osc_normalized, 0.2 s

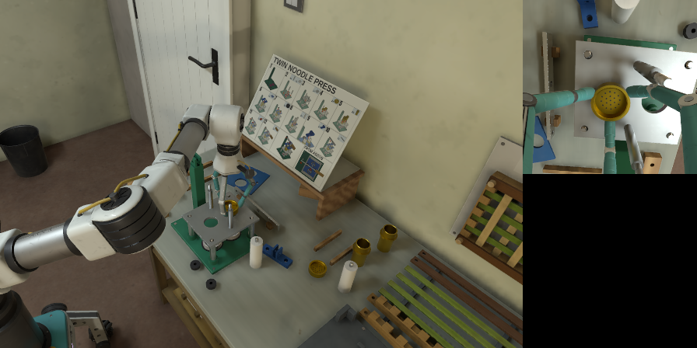R 717 -94 129, 0 -1 -100, -99 16 0, 45, tips 0 -28 198, 26 15 199, -25 14 199. Base. Camera 441 -853 929, 34 69 -64, 91 -41 4

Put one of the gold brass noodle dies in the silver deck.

[-0.002, 0.003, -0.031, 0.000, 0.000, 0.000, 0.65, 0.000, 0.000, 0.000, 0.000, 0.000, 0.000, 0.000, 0.000, 0.000, 0.000, 0.000, 0.000]
